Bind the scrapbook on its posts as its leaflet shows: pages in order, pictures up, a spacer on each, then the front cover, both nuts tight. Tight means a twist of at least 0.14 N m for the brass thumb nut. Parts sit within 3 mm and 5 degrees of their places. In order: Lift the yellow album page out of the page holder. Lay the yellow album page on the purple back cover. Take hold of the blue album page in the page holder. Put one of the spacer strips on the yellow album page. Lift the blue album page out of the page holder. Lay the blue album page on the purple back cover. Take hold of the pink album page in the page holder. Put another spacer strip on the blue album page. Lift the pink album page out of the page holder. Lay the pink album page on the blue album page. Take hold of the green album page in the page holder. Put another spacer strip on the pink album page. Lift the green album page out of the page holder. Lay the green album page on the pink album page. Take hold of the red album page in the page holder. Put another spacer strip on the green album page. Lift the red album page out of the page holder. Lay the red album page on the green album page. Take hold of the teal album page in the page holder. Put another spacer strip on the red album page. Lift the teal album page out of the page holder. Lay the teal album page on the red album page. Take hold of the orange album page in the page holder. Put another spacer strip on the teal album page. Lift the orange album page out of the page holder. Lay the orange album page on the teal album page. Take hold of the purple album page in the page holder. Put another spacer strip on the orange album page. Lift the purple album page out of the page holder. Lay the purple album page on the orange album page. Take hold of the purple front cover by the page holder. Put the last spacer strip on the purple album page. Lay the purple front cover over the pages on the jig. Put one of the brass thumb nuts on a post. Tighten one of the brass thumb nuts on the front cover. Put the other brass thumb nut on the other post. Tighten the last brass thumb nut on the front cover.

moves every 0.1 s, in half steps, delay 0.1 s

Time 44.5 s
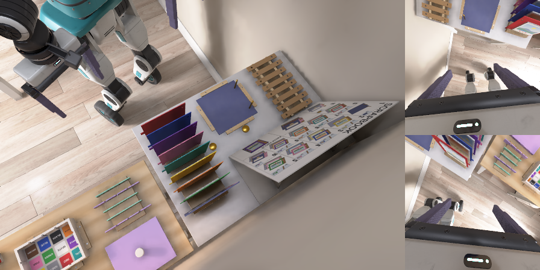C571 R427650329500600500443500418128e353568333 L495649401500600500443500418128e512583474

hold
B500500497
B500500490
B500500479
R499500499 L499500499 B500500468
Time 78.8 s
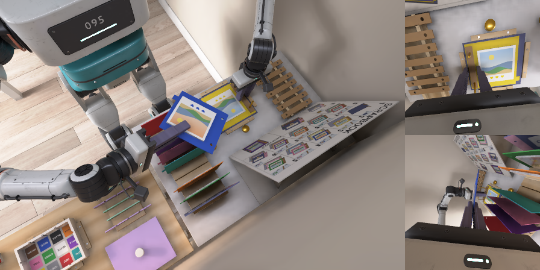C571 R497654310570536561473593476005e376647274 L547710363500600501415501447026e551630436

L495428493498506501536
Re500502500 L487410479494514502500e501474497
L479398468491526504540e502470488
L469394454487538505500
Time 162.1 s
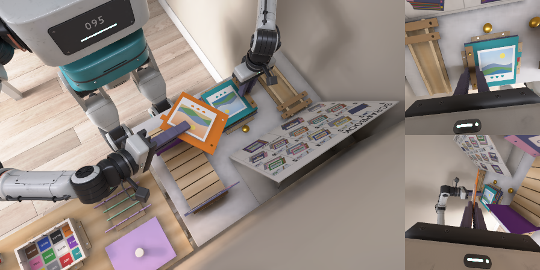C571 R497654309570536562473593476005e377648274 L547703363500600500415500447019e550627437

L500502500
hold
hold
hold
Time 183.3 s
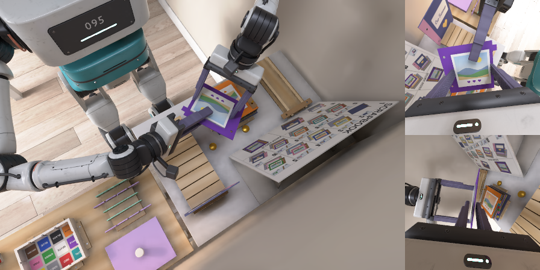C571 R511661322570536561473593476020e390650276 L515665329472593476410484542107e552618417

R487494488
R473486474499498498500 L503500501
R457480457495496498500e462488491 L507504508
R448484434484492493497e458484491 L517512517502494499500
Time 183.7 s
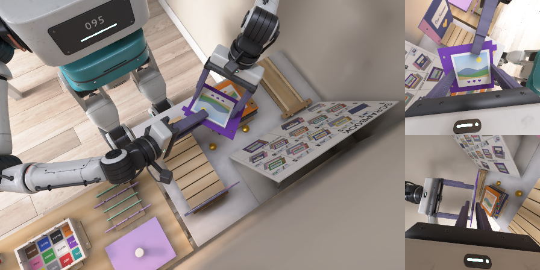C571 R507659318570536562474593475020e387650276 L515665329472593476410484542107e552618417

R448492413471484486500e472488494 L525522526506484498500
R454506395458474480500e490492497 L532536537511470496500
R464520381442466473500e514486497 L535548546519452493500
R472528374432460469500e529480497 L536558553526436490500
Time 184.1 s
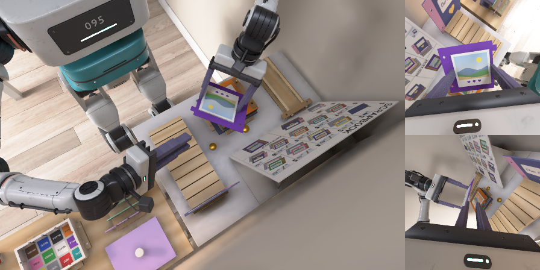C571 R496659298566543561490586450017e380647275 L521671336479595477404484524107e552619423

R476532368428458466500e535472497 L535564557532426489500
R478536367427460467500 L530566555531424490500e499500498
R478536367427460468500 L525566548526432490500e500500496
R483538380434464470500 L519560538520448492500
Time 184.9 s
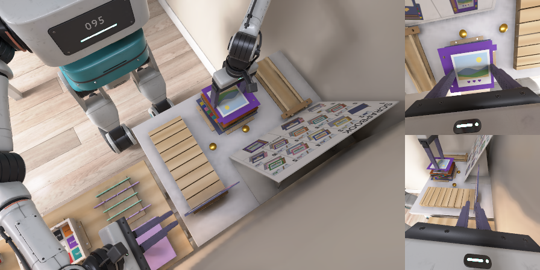C571 R488676251562565545551510415017e395639275 L531696353500600500415500448107e552622424

R513572499 L500506500
R513570506498500501500
R510560505
R508546503 L499498498
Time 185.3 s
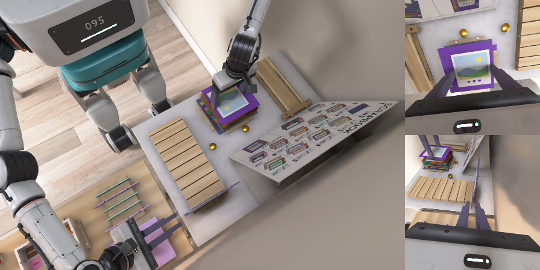C571 R490691251561566543553507415017e398645277 L531697353500600500415500447107e552623424

R505532502
R503518503
hold
hold
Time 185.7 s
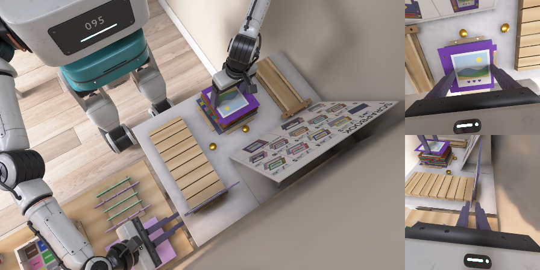C571 R492697252562566543553506415017e400648278 L531697352500600500415500447107e552623424

R499500498
hold
hold
R508498503 L501504502
R514500509 L501508502
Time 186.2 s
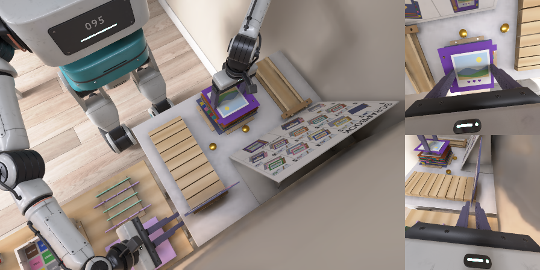C571 R491697252562566543553506415017e400649278 L531697352500600500415500447107e552623424

R523500515 L501514502502498499500
R526500518 L500518500
R525498514 L500518500
R517500510 L500516500500500500510
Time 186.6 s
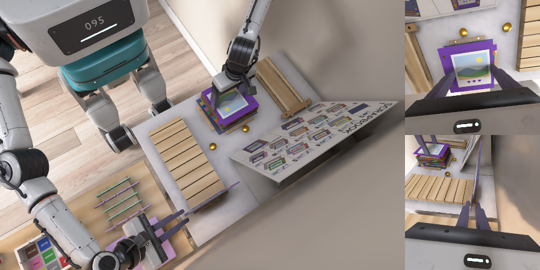C571 R496697255562566543552506415017e402649279 L531700353500600501415500447107e552624423

R509500505 L500508500498500501509
L500502500
hold
hold
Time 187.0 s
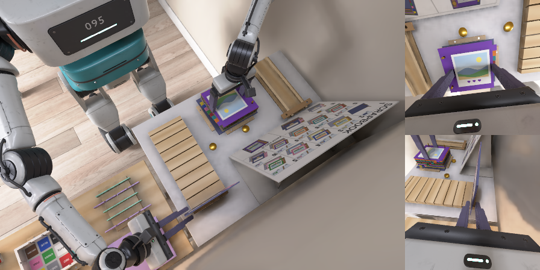C571 R498697256562566543553506415017e403649280 L531702353500600500415500447117e552624424

R500500500500500500483
hold
hold
hold
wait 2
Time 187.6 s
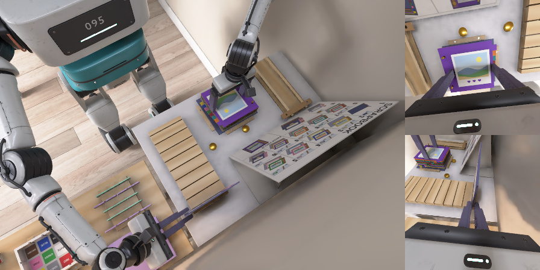C571 R498697256561566543553507415003e403649280 L531702353500600500415500447116e552624424

hold
hold
R500500500497500497500e483498494 L502490499500498500500
R499500503491500495500e468506489 L511480500500492500489
R499500503491500495500 L534474499500478500500
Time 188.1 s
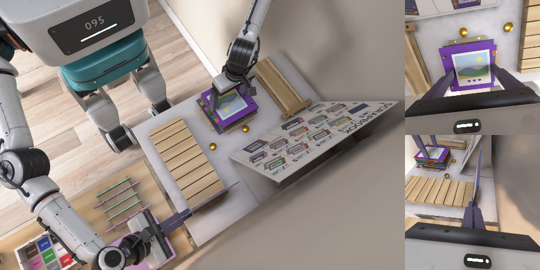C571 R498697256562566542553505415002e402649279 L531700353500600500416500446116e552624424

R498498501494500496500 L559474498500462500471
R500488500 L591480496500440500500
R500474500 L616488495500422500460
R500458500 L630496496502414499469e500498496
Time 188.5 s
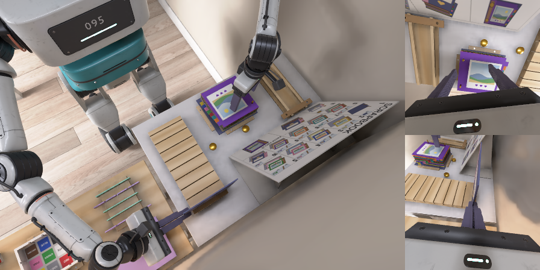C571 R498695257563566540553500415002e397650278 L547696352499600500441500419086e552623427

R500452500 L636500496502410499470e500494485
R500456500 L638500495499408498500e502494471
R500468500 L638502495499410496485
R500480500 L623512497501418497500
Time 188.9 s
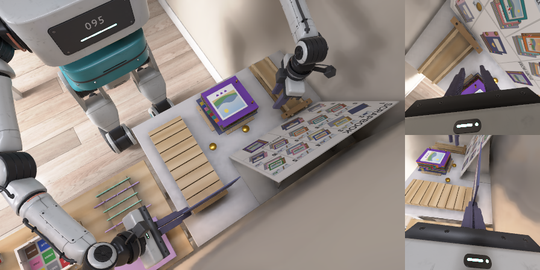C571 R498686257564566539553500415002e396646277 L576695351499600500505500400036e552623423

L604520496501432497495
R500500500 L574528497500452496500
L546534497499470496500
L523532498499486496500
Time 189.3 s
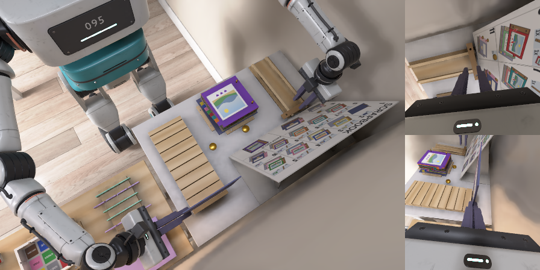C571 R498684257564566540553500415002e396645277 L596700351499600500548501412026e552625412

L507522497
L500512500
hold
L500500500500500500500
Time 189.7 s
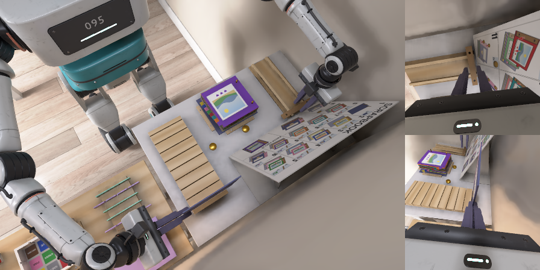C571 R498684257564566540553500415002e396645277 L598704351500600500552500414026e552627410

hold
hold
L500508500
L500516500
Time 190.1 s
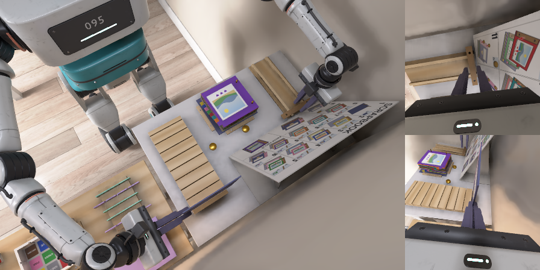C571 R498684257564566540553500415002e396645277 L598704351500600500552500414026e552627410

L500524500502498499500
L498526501
L498522501
L500512500
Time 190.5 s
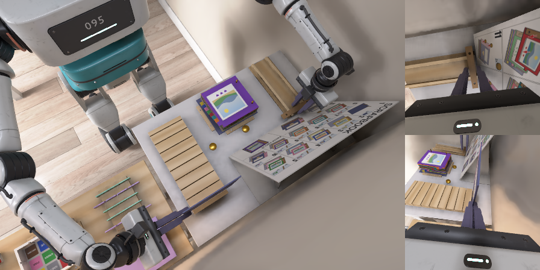C571 R498684257564566540553500415002e396645277 L597709351500600501552501415026e552629409

hold
L500502500
L500502500500498500483
hold
L500502500500500500500
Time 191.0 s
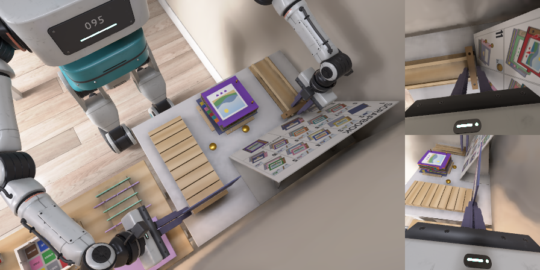C571 R498684257564566540553500415002e396645277 L598710351500600500553500415026e552630409

hold
hold
hold
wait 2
R493496514509502505500 L500490500
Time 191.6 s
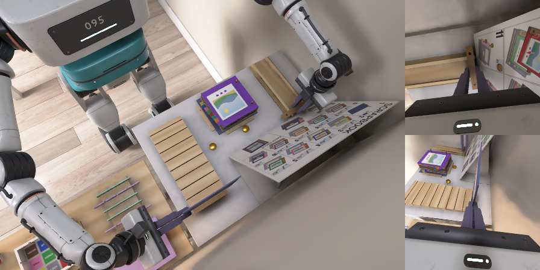C571 R498684257564566540553500415002e396645277 L598710351500600500553500415019e552630409

R482494531518504512500 L498478501500502500500
R467488554531504524500 L491462504500508500500
R454482579546506536500 L481454505500518500500
R447478600559508546500e492496497 L461454509500534500500e502472538
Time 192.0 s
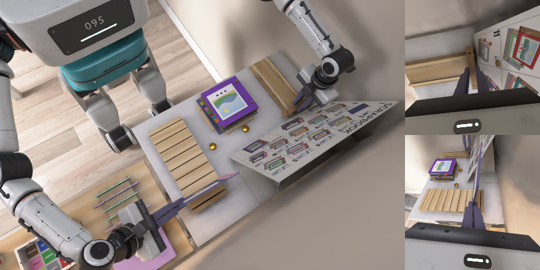C571 R493682265556567549548522415002e395645276 L596704351501600500549500413019e552628411

R444478614566508553500 L442460512501552502500e499474552
R455478625568508553500 L423472517501568502500e498486561
R470486632565508552500 L412482522501578502500e497494559
R487496636565508552500 L407484521501582502500e495494553
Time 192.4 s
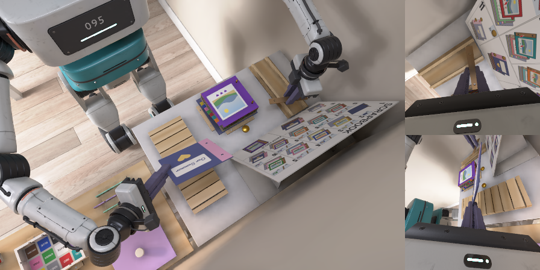C571 R482678291537554575524573436002e392647276 L582697354501600500508500400019e552624421

R500500637565508550500 L406486522501584504500
R507502626556508544500 L406486522501584504500
R508502607546508536500 L407488521501582504500
R506500575534506525500 L415494519501576502500
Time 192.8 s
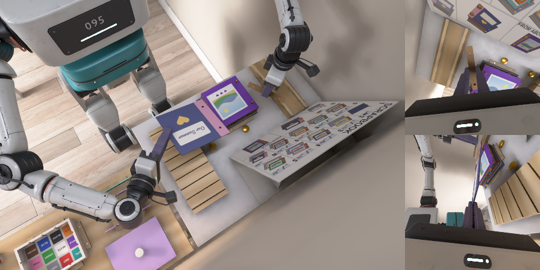C571 R482678319527529592490596473002e393658280 L562694359501600500448500414019e551623433

R505500545521504515500 L427502518501566502500
R504500520511502506500 L447512512501548502500
L466518507501530502500
L482520503501514502500
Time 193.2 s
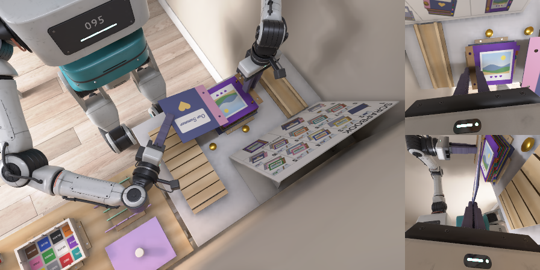C571 R483679328527518595479597488002e392664283 L548695362500600500417500444019e550624437

R500500500 L494516502
L500510500
hold
hold
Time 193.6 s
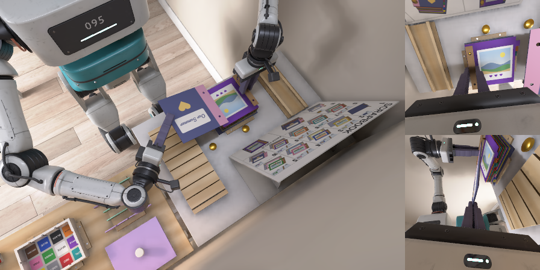C571 R483679328527518595479597487002e392664283 L547698362500600500415500447019e550625437

hold
L500502500
L501506502499500498500
L501512502
L500514500
L500512500
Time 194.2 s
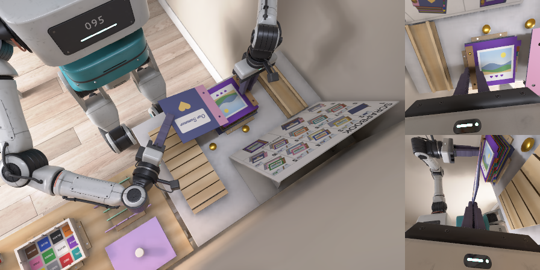C571 R483679328527518595480597487002e392664283 L547699363501600500415500447019e550625438

L500510500500498500510
L500506500500498500507
hold
hold
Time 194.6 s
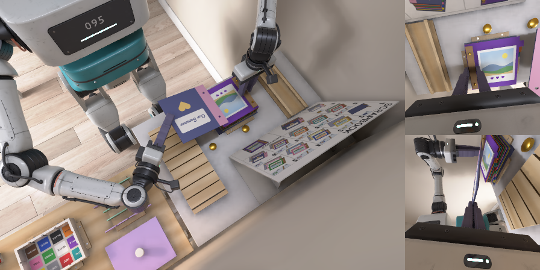C571 R483679328527518595480597487002e392664283 L547701363501600500415500447029e550626437

hold
hold
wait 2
L500492500
L500482500500500500507
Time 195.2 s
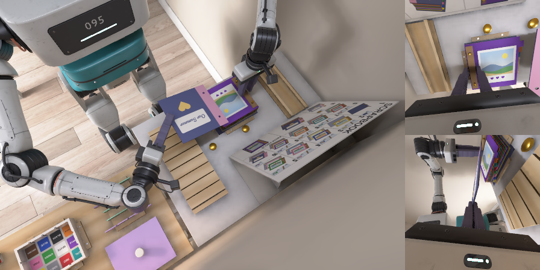C571 R483679328527518595480597487002e392664283 L547701363501600500415500447026e550626437

L500468500
R503500501 L500454500500502500518e498480501
R511502506 L500448500e499482503
R523504515 L500450500501500502512e499486498
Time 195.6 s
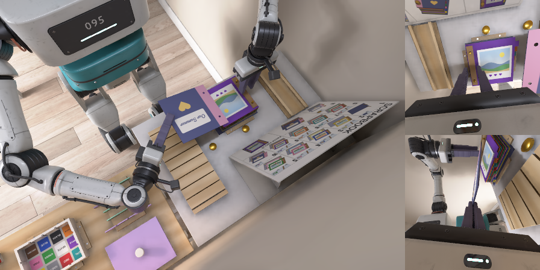C571 R483679328527518595480597487002e392664283 L547694363501600500415500447038e550624438

R543506528 L500462500
R563508540e559496518 L500476500
R580510550 L500490500
R588512555
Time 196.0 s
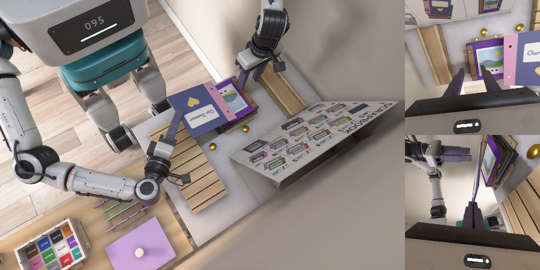C571 R492680333527518595480597488002e401664286 L547686363500600500415500447050e550621438

R585516552
R576520545 L500500500
R556524534
R534526521
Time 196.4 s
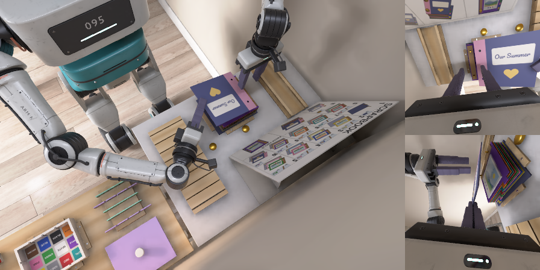C571 R510683344526518595480597488002e419663296 L547686363500600500415500447050e550621438

R516522509
R505516502
R502508499
R500502500
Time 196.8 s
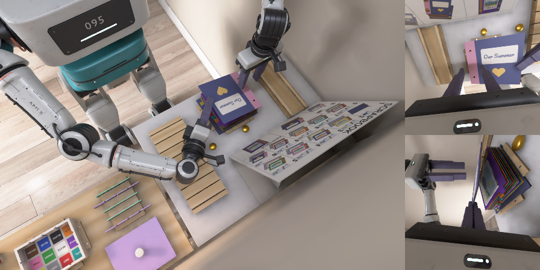C571 R515688347527518595480597488002e425664301 L547686363500600500415500447050e550621438

hold
R500500500
hold
R499502503
R499506503500498500500
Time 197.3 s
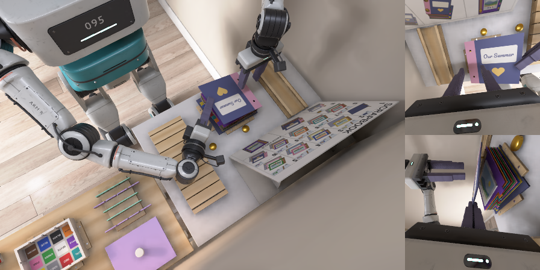C571 R515689347527518595479597487002e425664301 L547686363500600500415500447050e550621438

R499510503
R499512503
R498512501
R499508498500500500517
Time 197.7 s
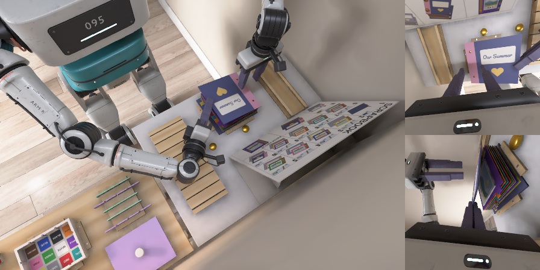C571 R515691348526518595479597487002e425664302 L547686363500600500415500447050e550621438

hold
hold
hold
hold
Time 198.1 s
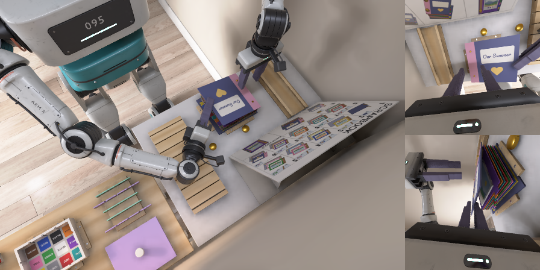C571 R515692348526518595479597487019e426664303 L547686363500600500415500447050e550621438

hold
R498500501500500500523
R497500499
R497500499500500500526
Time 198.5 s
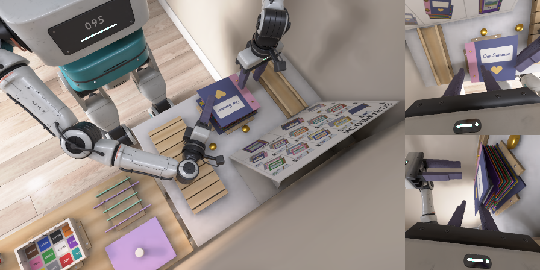C571 R515692348526518595479597487042e426664302 L547686363500600500415500447050e550621438

hold
R497498499500500500521
hold
R499500498
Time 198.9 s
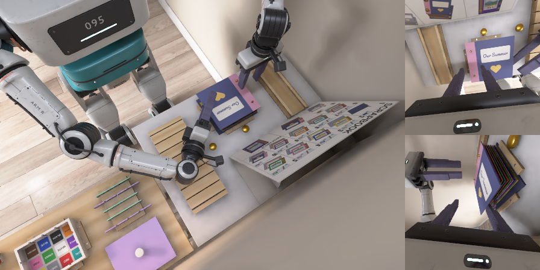C571 R514691348526518595479597487084e425665302 L547686363500600500415500447050e550621438

hold
R500500500500500500510
hold
R497500499
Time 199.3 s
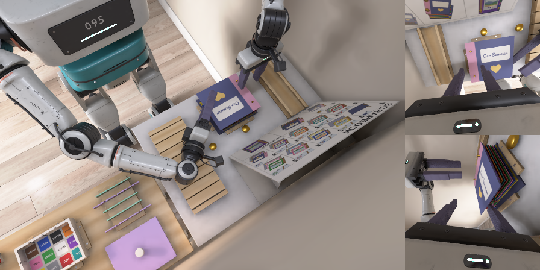C571 R514691347526518595479597487094e425665302 L547686363500600500415500447050e550621438

hold
R500500500
hold
hold
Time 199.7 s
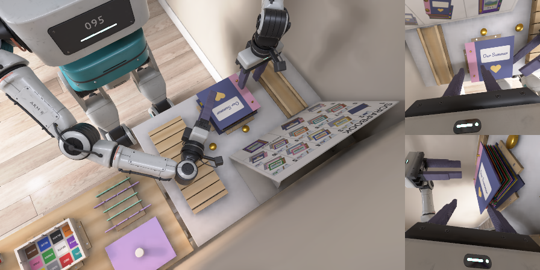C571 R514691347526518595479597487094e424665302 L547686363500600500415500447050e550621438

R494500496 L494500490500492500500
R486498491500500500495e483500483 L485498474500480500500
R474492484e470500473 L473498453500462500500
R466482479500500500477e462502468 L462498436500444500497
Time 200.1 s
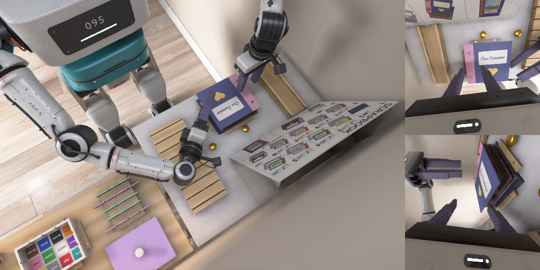C571 R512691346526518595479597487094e423665300 L545685359500600500421500438050e550621435

R460462475e453498463 L453502418500430500500
R457442472500500500481e451490457 L445506405500420500500
R451426470e447482454 L443512400500416500500
R445418464502498499496e444476456 L444518402498416501500
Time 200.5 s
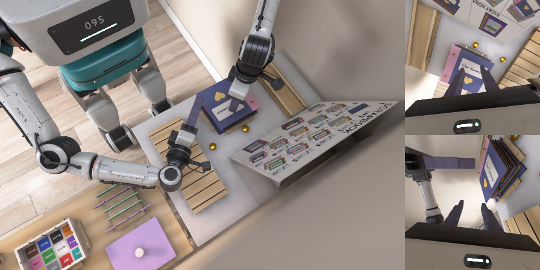C571 R503681341527519594479597487054e413664292 L534686340500600501465501406047e552617416

R429420455e433474455 L445526404497418499500
R417432449 L447534409497422499497
R415450448 L455544423498434501500
R422466454 L469550443498450501500
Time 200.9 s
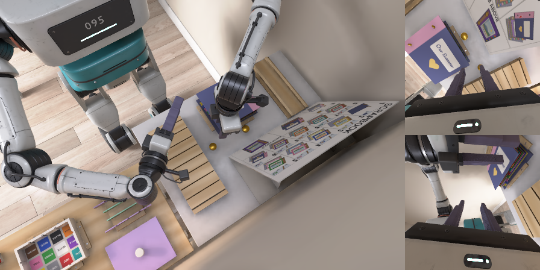C571 R487665330527519595480597487050e397659282 L522693320500600501524501403044e547617392

R443480464 L482552466497470499500
R463490478 L492546484497486499500
R483498490 L500534494
R495500498500500500500 L501524497
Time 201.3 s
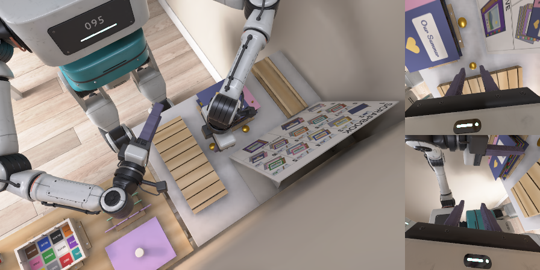C571 R476661324526518595480597487050e386658279 L518703313500600501543501410044e543622383

R500500500
hold
L501500502
hold
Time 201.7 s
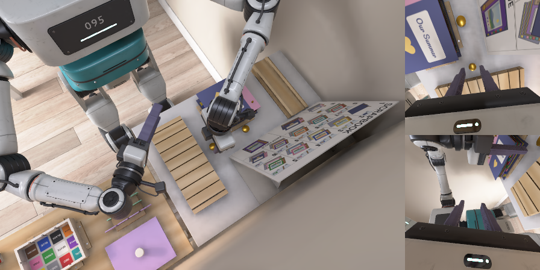C571 R476661323527518595480597487050e385658279 L518705313500600500542500409044e543624382

L500502500
L500512500
L500522500500498500500
L500532500
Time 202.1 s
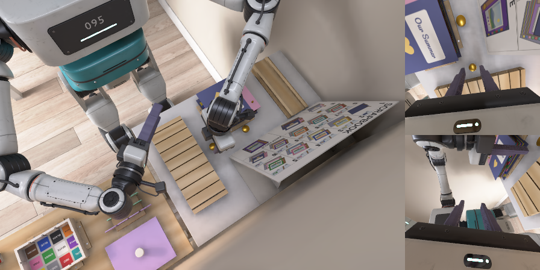C571 R476661324527518595480597487050e385658279 L518707313500600500542500409044e544624382

L500534500
L500528500
L502516499
L502508499
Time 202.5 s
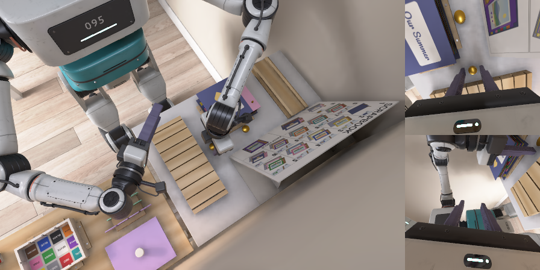C571 R476661324527518595480597487050e386658279 L518713313500600500543500410044e543628382

hold
hold
L498500501500500500468
Le499494498
L500500500
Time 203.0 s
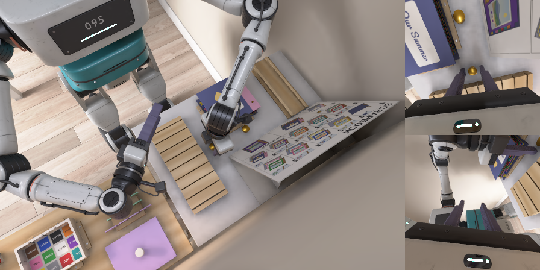C571 R476661324527518595480597487050e386658279 L518714313500600500543500410044e543628382

hold
hold
hold
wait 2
L500490500
